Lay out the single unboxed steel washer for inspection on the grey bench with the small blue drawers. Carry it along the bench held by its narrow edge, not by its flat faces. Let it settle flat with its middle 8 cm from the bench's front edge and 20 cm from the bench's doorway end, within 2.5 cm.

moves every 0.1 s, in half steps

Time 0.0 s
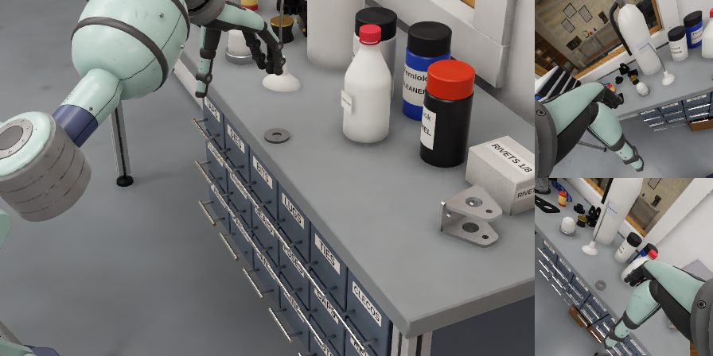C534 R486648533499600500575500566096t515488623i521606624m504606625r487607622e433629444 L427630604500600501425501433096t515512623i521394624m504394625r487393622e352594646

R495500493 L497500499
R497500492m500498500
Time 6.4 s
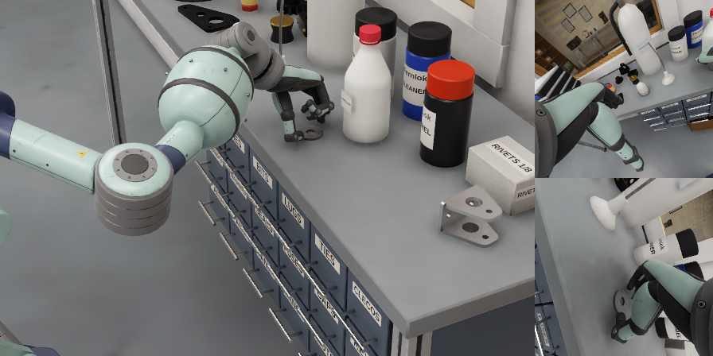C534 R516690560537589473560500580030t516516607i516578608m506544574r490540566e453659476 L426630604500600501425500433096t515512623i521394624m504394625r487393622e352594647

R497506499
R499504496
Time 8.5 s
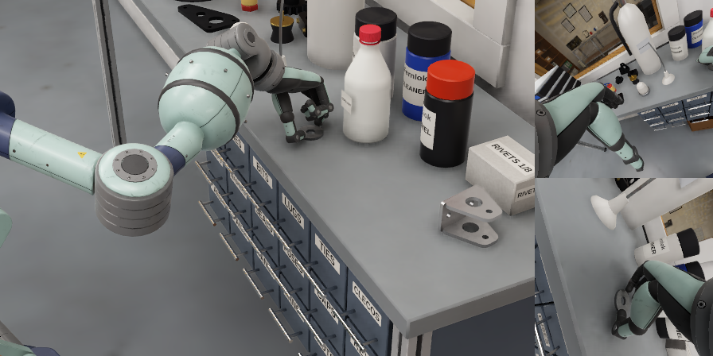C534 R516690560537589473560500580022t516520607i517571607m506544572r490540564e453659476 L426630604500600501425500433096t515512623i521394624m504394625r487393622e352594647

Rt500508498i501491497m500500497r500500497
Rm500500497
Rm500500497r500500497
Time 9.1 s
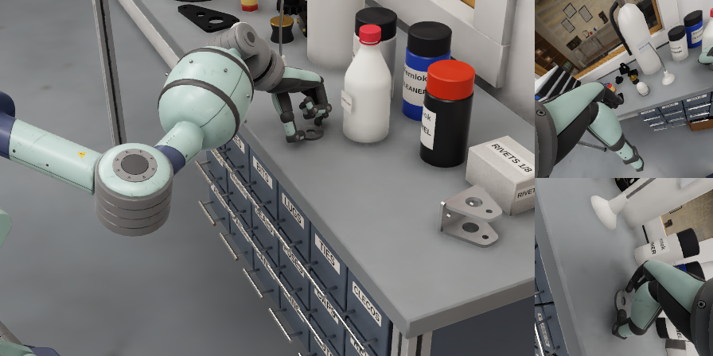C534 R516690560537589473560500580022t516520607i517571608m507544567r490541559e453659476 L426630604500600501425500433096t515512623i521394624m504394625r487393622e352594647

R499492498m500500497r500501498
R497488499
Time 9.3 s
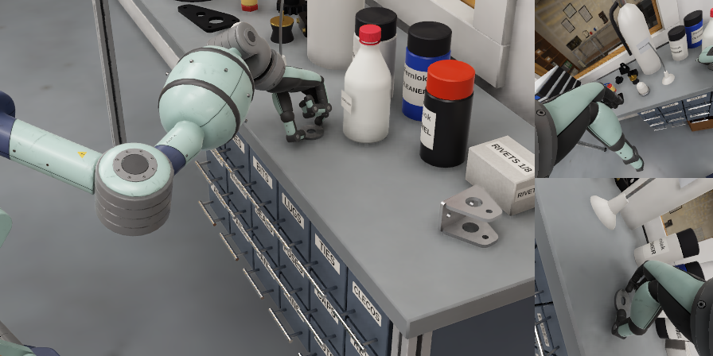C534 R516690560537589473560500580022t517521607i517571608m507544565r490541557e453659476 L426630604500600501425500433096t515512623i521394624m504394625r487393622e352594647

R497484497
R490478491m500501498r500501499
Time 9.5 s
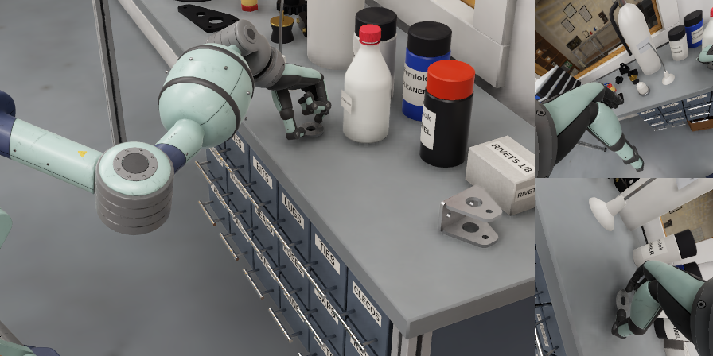C534 R516689560537589473559500580022t517521607i517571608m507544564r490541557e453658476 L426630604500600501425500433096t515512623i521394624m504394625r487393622e352594647

R486472484500502500500
R481462473499506498500
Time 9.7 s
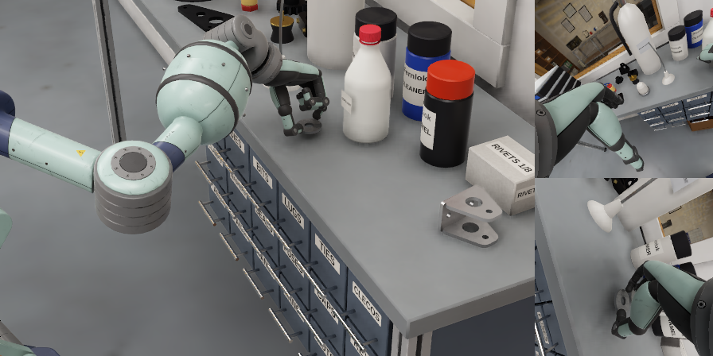C534 R515686559537589473560500580023t517521607i517571608m507545563r490542556e453657475 L426630604500600501425500433096t515512623i521394624m504394625r487393622e352594647

R483452459501508497500
R488448438501512497500
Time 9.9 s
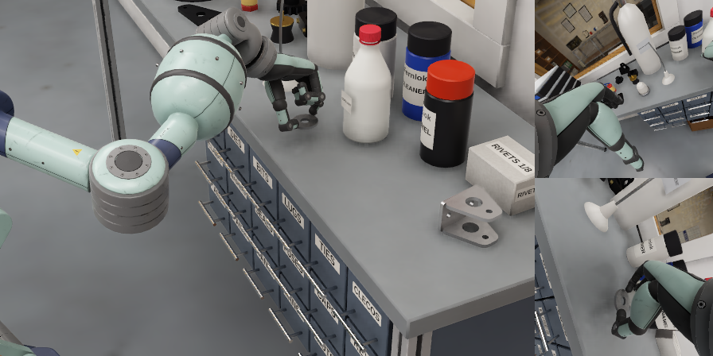C534 R513681555537589472562499578023t517521607i517571608m507545562r490542556e452655472 L426630604500600501425500433096t515512623i521394624m504394625r487393622e352594647

R496450420501514497500
R509462409500516500500
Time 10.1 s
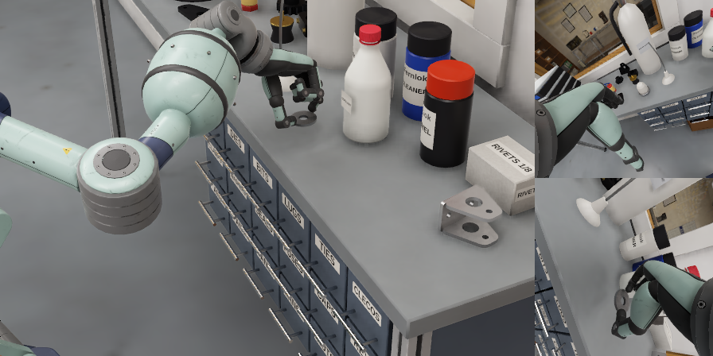C534 R512676547536588471566498575023t517521607i517571608m507545562r490542556e450651466 L426630604500600501425500434096t515512623i521394624m504394625r487393622e352594647

R523472406500518500500
R534486408500520500500
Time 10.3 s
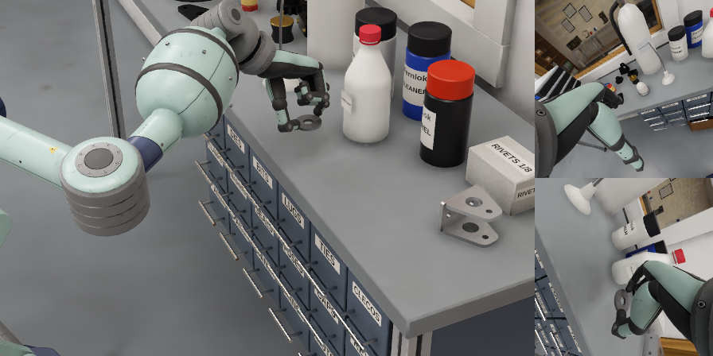C534 R515673538534588469570498571023t517521607i517571608m507545562r490542556e447647460 L426630604500600501425500434096t515512623i521394624m504394625r487393622e352594647

R541496410500520500500
R546506411501520502500
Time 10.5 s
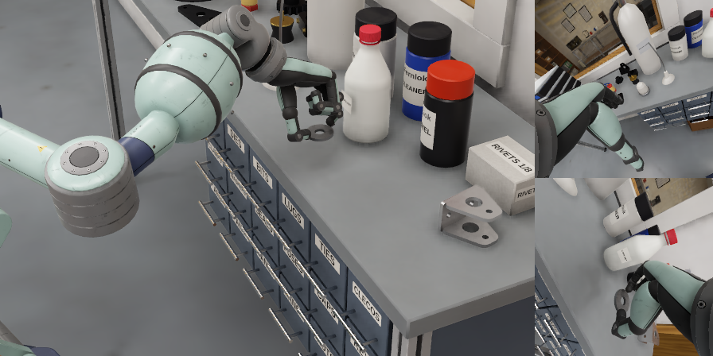C534 R519673529532589466575498566023t517521607i517571608m507545562r490542556e444644456 L426630604500600501425500434096t515512623i521394624m504394625r487393622e352594647

R549512414501520502500
R550520417500522500500
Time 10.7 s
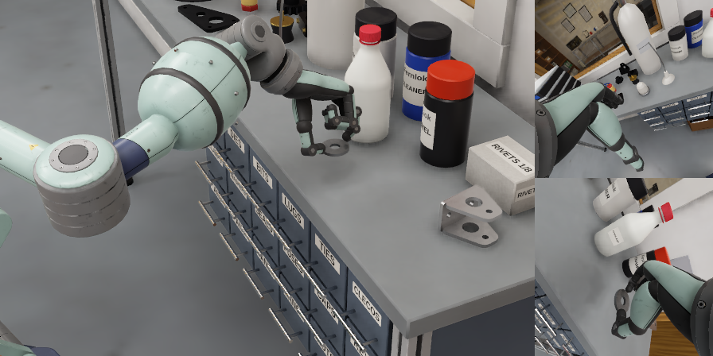C534 R524674520529589464580498560023t517521607i517571608m507545562r490542556e442642454 L426630604500600501425500433096t515512623i521394624m504394625r487393622e352594647

R552528421500522500500
R551536430498524501500
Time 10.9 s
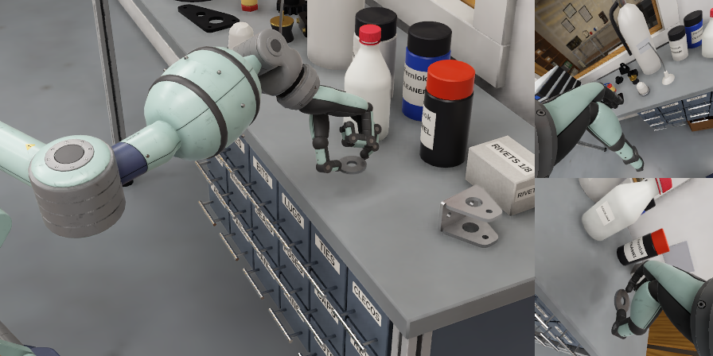C534 R529677512526589462584498554023t517521607i517571608m507545562r490542556e442641453 L426630604500600501425500433096t515512623i521394624m504394625r487393622e352594647

R545544438499524503500
R534544453500520500500
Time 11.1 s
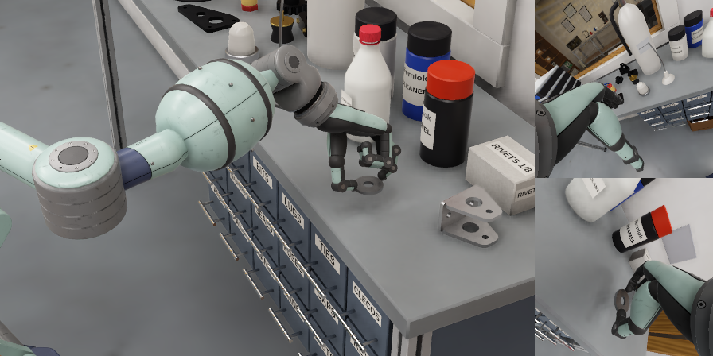C534 R534681505521589460589500546023t517521607i517571608m507545562r490542556e442643454 L426630604500600501425500434096t515512623i521394624m504394625r487393622e352594647

R524540466500516500500
R514530480499512498500
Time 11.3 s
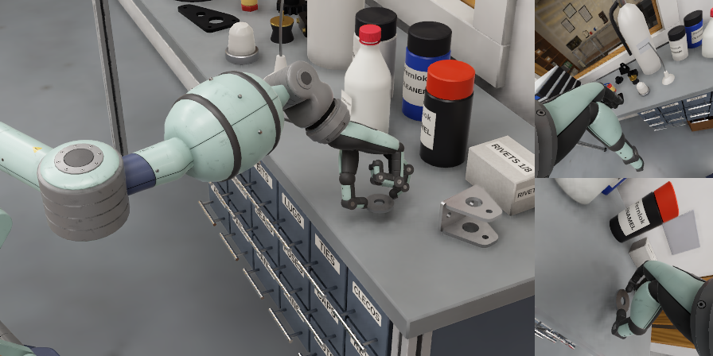C534 R537686501518589459591500540023t517521607i517571608m507545562r490542556e443644455 L427630604500600501425500433096t515512623i521394624m504394625r487393622e352594647

R507520489499508498500
hold
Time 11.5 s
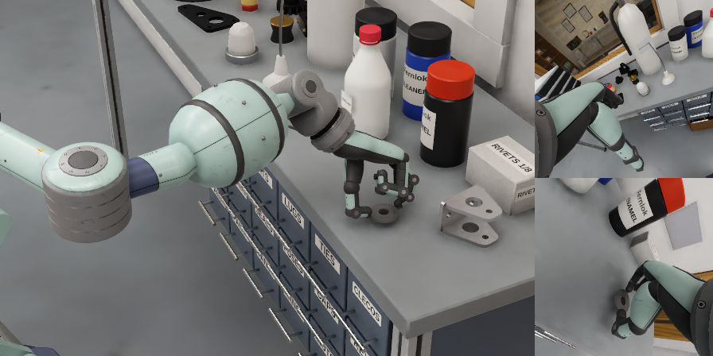C534 R538688500517589458593500537023t517521607i517571608m507545562r490542556e443645455 L426630604500600501425500433096t515512623i521394624m504394625r487393622e352594647

R499502496500502500500
hold
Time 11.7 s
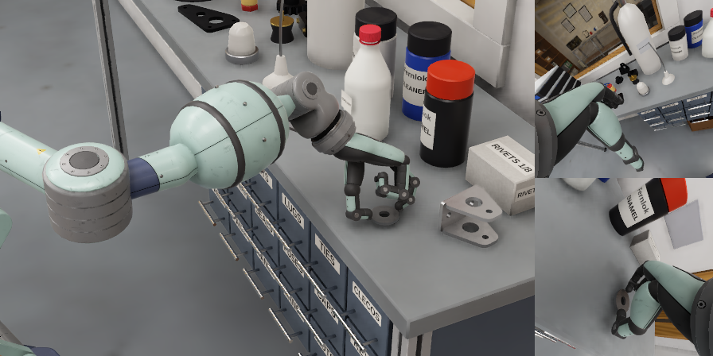C534 R539689500517589458593500537023t517521607i517571608m507545562r490542556e444646456 L426630604500600501425500433096t515512623i521394624m504394625r487393622e352594647

hold
hold
R497500497
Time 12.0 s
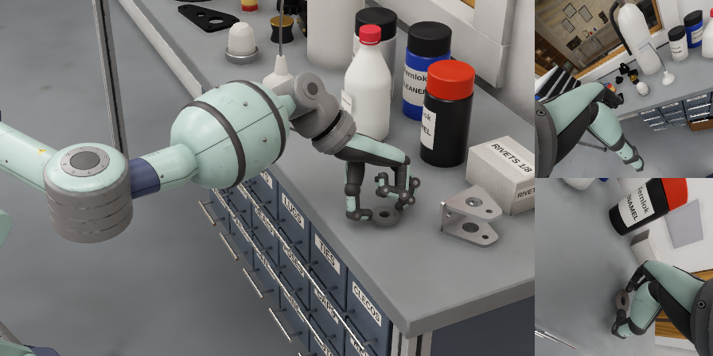C534 R539689500517589458593500537023t517521607i517571608m507545562r490542556e444646456 L426630604500600501425500433096t515512623i521394624m504394625r487393622e352594647

R497504497
R497508497
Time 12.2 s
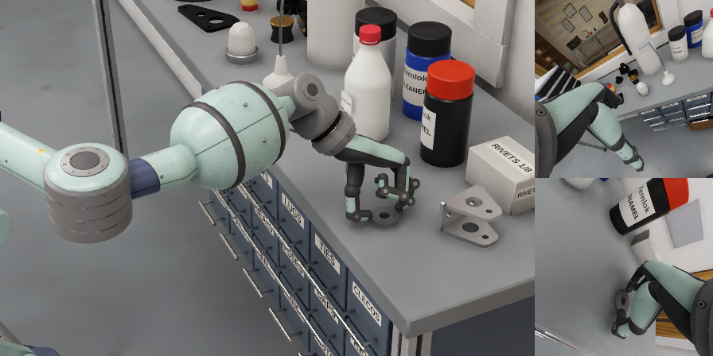C534 R539689500517589458593500537023t517521607i517571608m507545562r490542556e444646456 L426630604500600501425500433096t515512623i521394624m504394625r487393622e352594647

R497510497
R497510499
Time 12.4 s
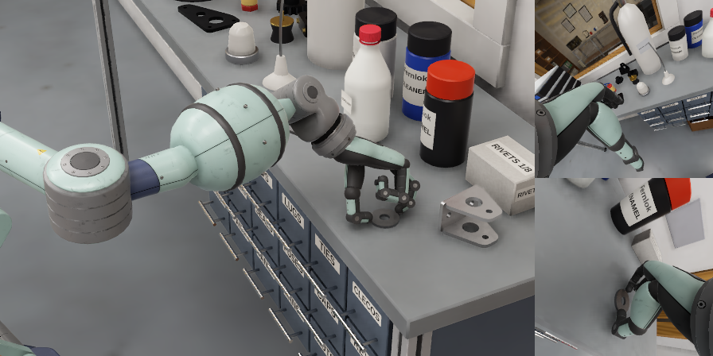C534 R539690500517589458593500537023t517521607i517572608m507545562r490542556e444646456 L426630604500600501425500433096t515512623i521394624m504394625r487393622e352594647

R496498500 L497500499
hold
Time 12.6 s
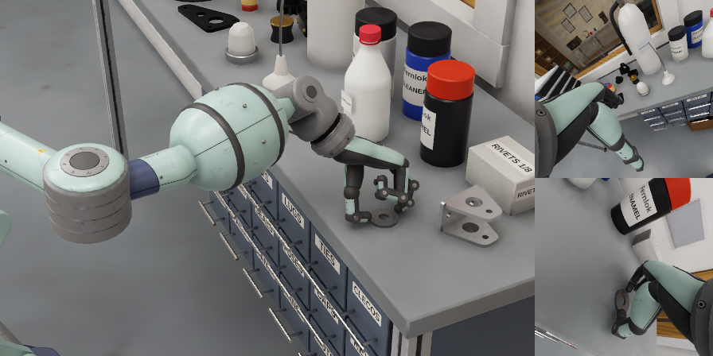C534 R538690500517589458593500537023t517521607i517571608m507545562r490542556e444646456 L426630604500600501425500434096t515512623i521394624m504394625r487393622e352594647

R499498496
hold
